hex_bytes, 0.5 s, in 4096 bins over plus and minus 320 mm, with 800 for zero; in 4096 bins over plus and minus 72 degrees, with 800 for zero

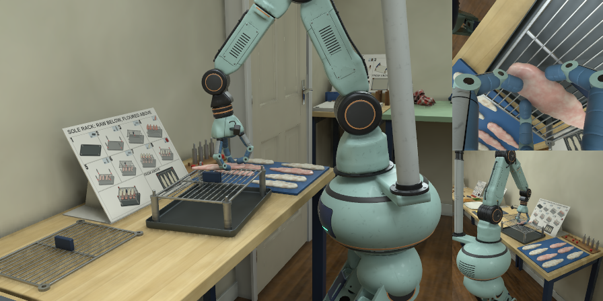R 11 365 1369, 18 98 -3, -97 18 18, 39, tips 0 -15 130, 31 14 136, -30 14 137. Base. Camera 495, -1 23 97, 100 4 0

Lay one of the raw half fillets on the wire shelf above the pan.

7F382888F7A27E8819D40800800800800800800800800800800800800
